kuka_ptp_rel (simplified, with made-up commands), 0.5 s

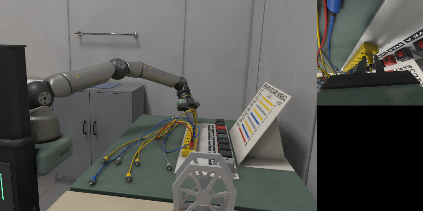R joints 31 72 -34 43 -8 75 102, 449 -573 57, -52 -38 -76, 59 -81 1, 24. Torso joints 520. Base. Camera -896 -620 413, 97 16 -21, 17 -98 3

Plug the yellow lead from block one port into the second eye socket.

PTP_REL {A1 -1.63, A2 -9.15, A3 2.13, A4 6.44, A5 0.18, A6 -3.16, A7 -8.39}
